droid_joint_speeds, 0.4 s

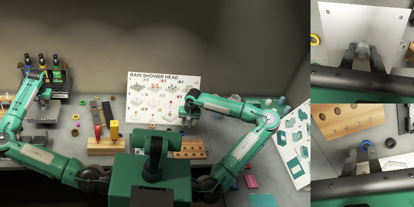R joints 129 41 -116 114 -63 80 -117, 501 -179 116, 0 0 -100, 0 100 0, 22. L joints 132 76 -119 85 98 -102 8, 522 608 125, -1 0 -100, 0 100 0, 29. Torso joints 477. Base. Camera -611 53 1306, 73 -3 -69, 5 -99 9

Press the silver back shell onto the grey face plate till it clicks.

[0.01, 0.00, 0.00, 0.00, 0.01, 0.01, 0.00, 0.80, 0.24, -0.23, 0.16, -0.24, 0.11, -0.41, 0.00, 0.82, -0.004, 0.000, 0.000, 0.000]
